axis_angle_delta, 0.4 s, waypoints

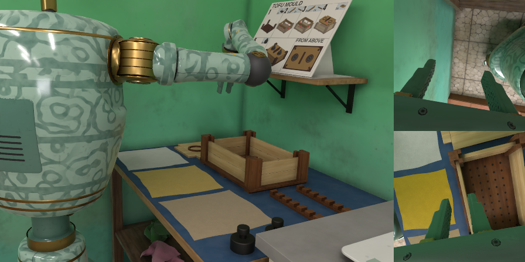R 524 -379 1134, 24 20 -95, 64 -77 0, 26. L 380 144 873, 18 5 -98, -83 -52 -18, 69. Base. Camera -833 -596 1307, 95 22 -23, 23 -97 2

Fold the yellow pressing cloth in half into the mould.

right position: 0.0 0.0 0.0
left position: 1.5 -0.7 1.8; rotation: 0.13 -0.17 -0.98 16.9; gripper: 5.9
base: 0.0 0.0 0.0
